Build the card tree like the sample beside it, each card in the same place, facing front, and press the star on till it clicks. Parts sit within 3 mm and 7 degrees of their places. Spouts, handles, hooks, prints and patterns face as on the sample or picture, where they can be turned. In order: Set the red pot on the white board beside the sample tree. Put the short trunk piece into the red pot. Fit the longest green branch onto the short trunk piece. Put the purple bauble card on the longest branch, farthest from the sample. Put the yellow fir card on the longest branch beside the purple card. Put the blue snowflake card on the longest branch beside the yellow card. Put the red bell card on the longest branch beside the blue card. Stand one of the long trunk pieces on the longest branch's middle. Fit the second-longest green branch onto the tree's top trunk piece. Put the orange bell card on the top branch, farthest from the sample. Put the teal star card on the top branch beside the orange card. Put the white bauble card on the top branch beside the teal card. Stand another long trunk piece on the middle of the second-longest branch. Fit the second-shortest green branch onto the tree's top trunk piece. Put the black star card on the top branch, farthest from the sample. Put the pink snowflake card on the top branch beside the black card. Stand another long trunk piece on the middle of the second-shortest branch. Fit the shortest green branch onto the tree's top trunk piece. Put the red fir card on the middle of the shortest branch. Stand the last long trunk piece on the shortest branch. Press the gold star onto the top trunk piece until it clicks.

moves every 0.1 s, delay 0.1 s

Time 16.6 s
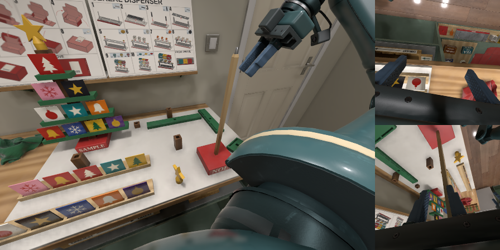C536 R537525339444583499509504400034e608529300 L389578229484597517403488477110e391543147 E456536

R498548498497491511500e512524475
R498550498496490511500e509523479
R498552497496490510500
R499551497496490510500
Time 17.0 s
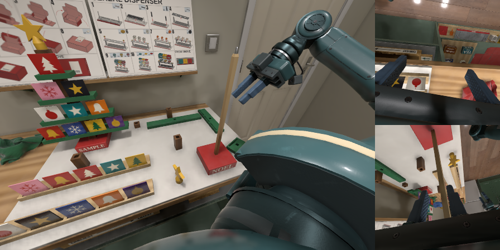C536 R536545338432572486523502403034e612538290 L389577229484597517403488477110e391543147 E456536

R499544497496492508500
R499536498496493506500
R500521499498496503500
hold
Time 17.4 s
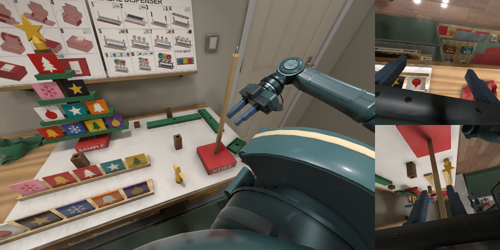C536 R535560337428564475532500405034e613541288 L389577229484597517403488477110e391543147 E456536

R500500500500500500500
hold
R499501499
R491505497
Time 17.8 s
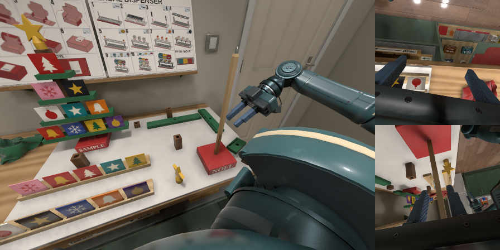C536 R535560337427564475533500405034e613541288 L389577229484597517403488477110e391543147 E456536

R482511494
R477515493500499500500
R479516493
R483514494
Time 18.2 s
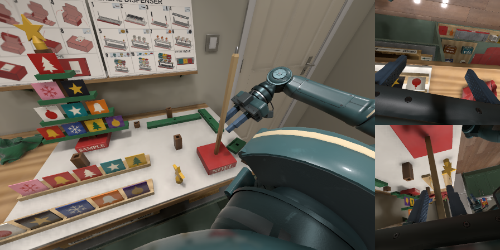C536 R527566334428564474533500406034e612541290 L389577229484597517403488477110e391543147 E456536

R488510496
R494505498
hold
hold
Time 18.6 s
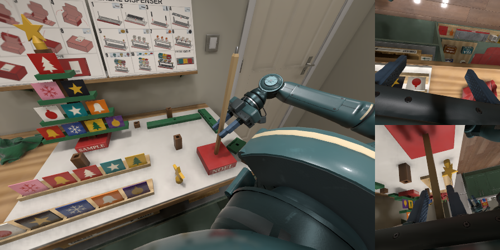C536 R523569333428564474533500406034e612541291 L389577229484597517403488477110e391543147 E456536

R500500500501500500466
hold
R500500500500500500500
hold
hold
